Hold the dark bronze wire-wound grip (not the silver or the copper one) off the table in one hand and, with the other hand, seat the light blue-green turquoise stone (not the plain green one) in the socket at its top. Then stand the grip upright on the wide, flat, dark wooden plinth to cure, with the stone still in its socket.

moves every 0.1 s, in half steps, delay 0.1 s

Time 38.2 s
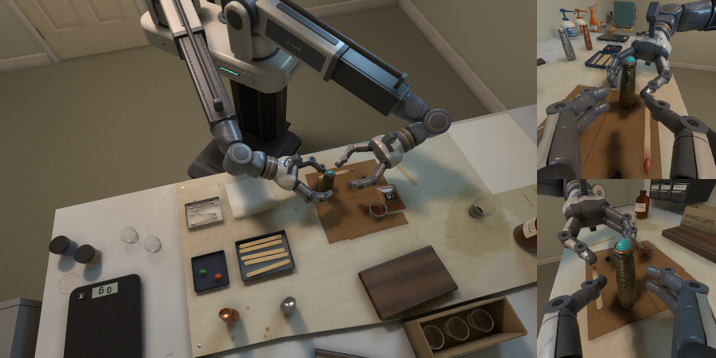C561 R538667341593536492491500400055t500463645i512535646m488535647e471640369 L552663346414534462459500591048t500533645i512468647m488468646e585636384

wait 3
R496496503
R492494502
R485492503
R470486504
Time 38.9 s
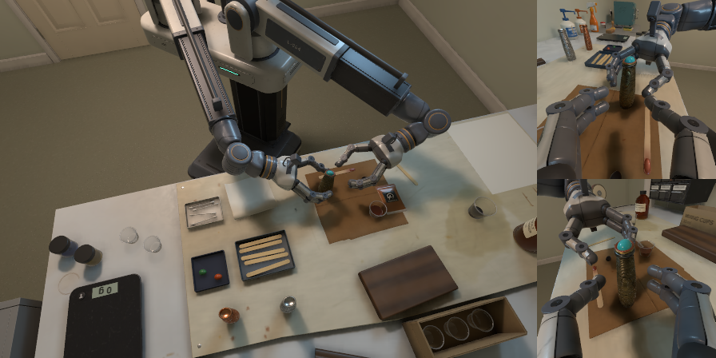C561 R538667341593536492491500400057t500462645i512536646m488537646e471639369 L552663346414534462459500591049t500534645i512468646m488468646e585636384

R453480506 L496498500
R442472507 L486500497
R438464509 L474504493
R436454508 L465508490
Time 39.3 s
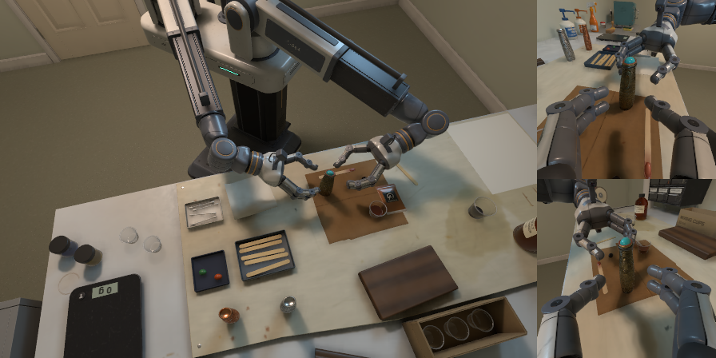C561 R529663342593536492491500400057t500462645i512536646m488537646e463636371 L551663346414534462459500591049t500534645i512468646m488468646e584636384

R439448507 L461510488
R446444507 L463510489
R459442505 L467510489
R475452504 L477508492
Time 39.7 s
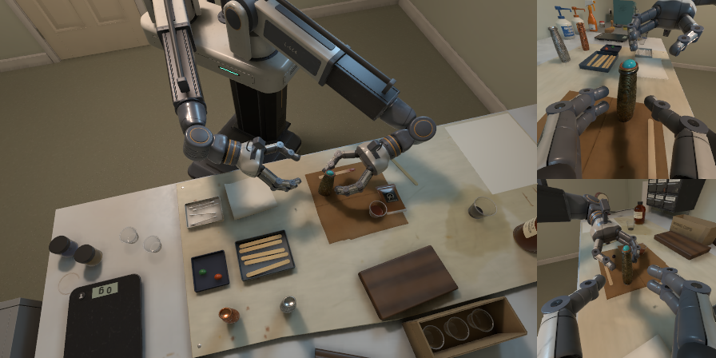C561 R515652343593536492491500400057t500462645i512536646m488537646e452628373 L543666343414534462459500591049t500534645i512468646m488468646e577638382

R485464503 L483504493
R492480502 L490500497
hold
hold
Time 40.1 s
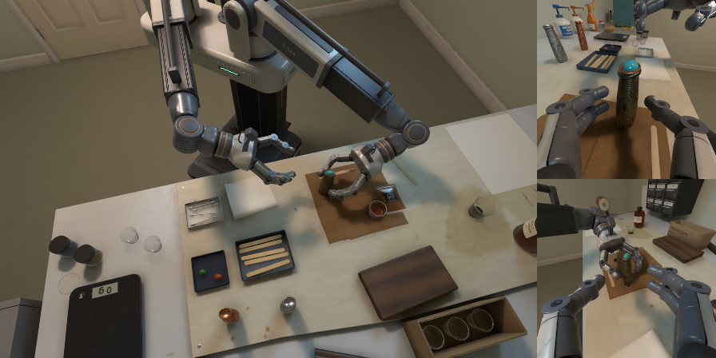C561 R513646343593536492491500400057t500462645i512536646m488537646e449621373 L540667342414534462459500591049t500534645i512468646m488468646e574639381

R499498502 Lt500496500i500504500m500504500
Lt500488500i500512500m500511500
Li500512500m500511500
Lt500488500i500512500m500511500
Lt500498500i500502500m500501500
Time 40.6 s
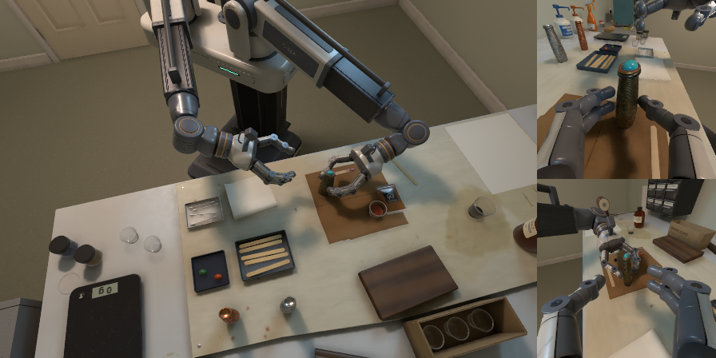C561 R513646343593536492491500400057t500462645i512536646m488537646e449621373 L540667342414534462459500591029t500523645i512478647m488477646e574639381

Lt500491497i500505498m500506498
Lt500482492i500511495m500514495
Lt500477489i500516493m500518493
Lm500518493
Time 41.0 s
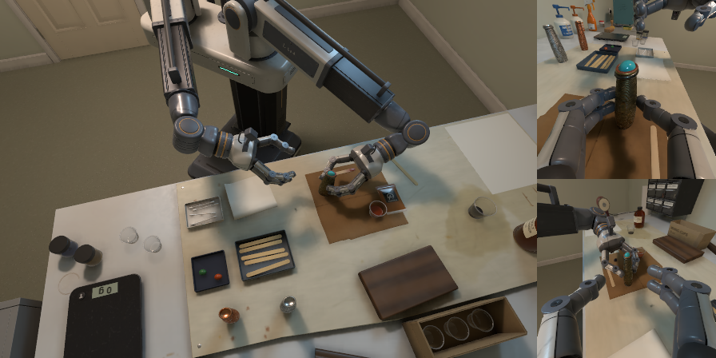C561 R513646343593536492491500400057t500462645i512536646m488537646e449621373 L540667342414534462459500591023t500520645i512482645m488479646e574639381

Lt500477490i500517494m500520493
hold
Lm500520493
Li500516494
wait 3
L499496502
L499486502500498500500
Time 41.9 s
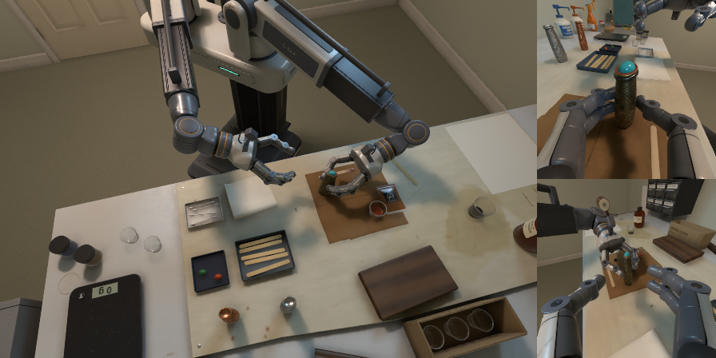C561 R513646343593536492491500400057t500462645i512536646m488537646e449621373 L540667342414534462459500591021t500519644i512483645m488479646e574639381

L500472500500494500500
L506452494500486500500
L514442483500478500500t500487494i500509497m500515495
L526442462500474500500t500497500i500505500m500505500
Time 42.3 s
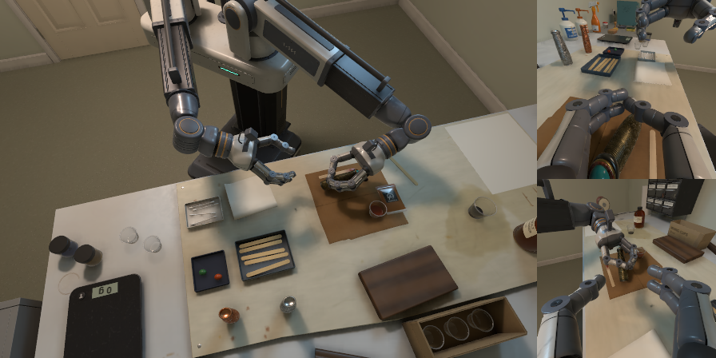C561 R513646343593536492491500400057t500462645i512536646m488537646e449621373 L541662341416535458455500589000t500502637i512495641m488493641e573635383

L537452445500472500500t500514508i500490506m500491506
L528470458499482502500i500490505
hold
Lt500505502m500496501
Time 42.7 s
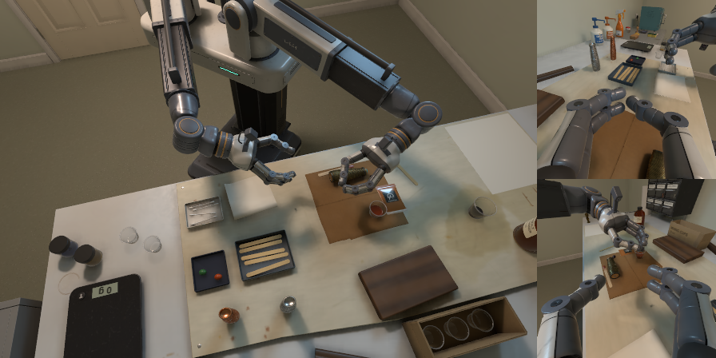C561 R513646343593536492491500400057t500462645i512536646m488537646e449621373 L547653332425535444440500580005t500511643i512489646m488489646e575627382

hold
L499496502
hold
hold
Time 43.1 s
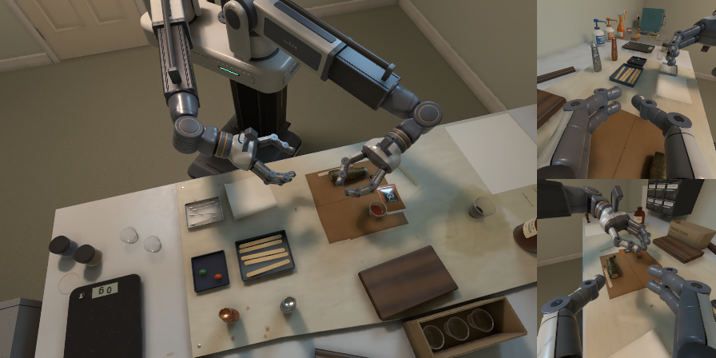C561 R513646343593536492491500400057t500462645i512536646m488537646e449621373 L547653331425534444440500580013t500516645i512486647m488485647e574628382

L499498502
hold
L499496502502498496500t500507500i500493500m500494500
L497494501507494492500t500515500i500485500m500485500
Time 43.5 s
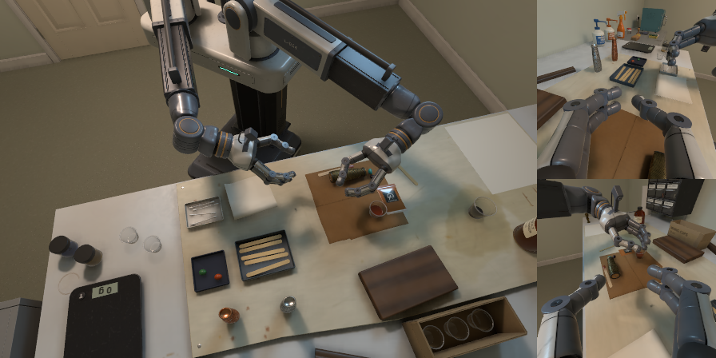C561 R513646343593536492491500400057t500462645i512536646m488537646e449621373 L547653331425534444440500580014t500516645i512485647m488485647e575628382

L496490503512490486500t500519500i500481500m500481500
L495486504514482483500
L497482505515476481500
L497484505517472482500
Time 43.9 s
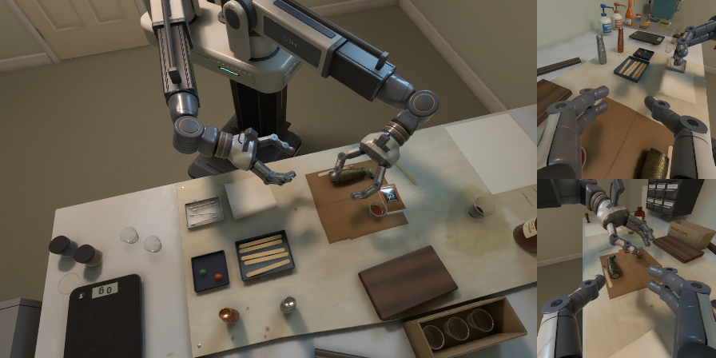C561 R513646343593536492491500400057t500462645i512536646m488537646e449621373 L547651331435547440432499574051t500535646i512467647m488467647e570621384

L497484505519468483500
L496482507518468485500
L498484508517468486500
L498486508517466489500
